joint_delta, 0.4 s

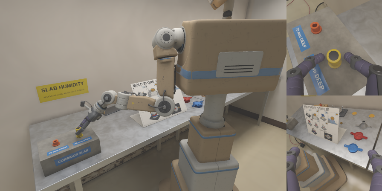R joints 18 122 -32 129 -6 42 -169, 302 -296 435, 27 76 -58, 80 -52 -30, 126, tips 0 -74 146, 0 74 147. L joints -18 -4 73 111 4 -59 111, 13 709 130, -3 72 -70, 100 3 -2, 36, tips 0 27 146, 0 -26 147. Torso joints 596. Base. Camera -716 461 584, 92 -11 -37, -12 -99 -1

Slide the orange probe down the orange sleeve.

L536499566608399389518501t500500500i500499500 B500500500
